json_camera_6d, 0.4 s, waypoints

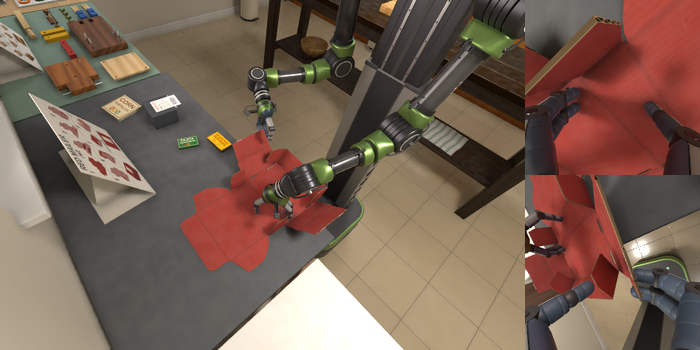R 19 -145 1058, 9 92 37, -32 -33 89, 45, tips 0 -31 129, 12 32 131, -12 30 130. L 35 137 958, -8 60 80, -99 -12 -1, 90, tips 0 54 146, 12 -53 147, -12 -53 147. Base. Camera 864, 8 -59 -80
{"right": {"position": [0.019, -0.145, 1.058], "rotation": [-0.944, 0.197, -0.264, -0.317, -0.326, 0.891], "gripper": 0.045, "thumb": [0.000, -0.031, 0.129], "index": [0.012, 0.032, 0.131], "middle": [-0.012, 0.030, 0.130]}, "left": {"position": [0.035, 0.137, 0.958], "rotation": [-0.091, 0.793, -0.603, -0.993, -0.118, -0.006], "gripper": 0.090, "thumb": [0.000, 0.054, 0.146], "index": [0.012, -0.053, 0.147], "middle": [-0.012, -0.053, 0.147]}, "base": [0.000, 0.000, 0.000]}

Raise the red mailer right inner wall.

{"right": {"position": [0.050, -0.139, 1.028], "rotation": [-0.799, 0.270, -0.537, -0.594, -0.210, 0.777], "gripper": 0.045, "thumb": [0.000, -0.032, 0.129], "index": [0.012, 0.030, 0.130], "middle": [-0.012, 0.031, 0.130]}, "left": {"position": [0.039, 0.141, 0.967], "rotation": [-0.103, 0.790, -0.605, -0.991, -0.136, -0.010], "gripper": 0.088, "thumb": [0.000, 0.051, 0.146], "index": [0.012, -0.054, 0.147], "middle": [-0.012, -0.051, 0.148]}, "base": [0.000, 0.000, 0.000]}
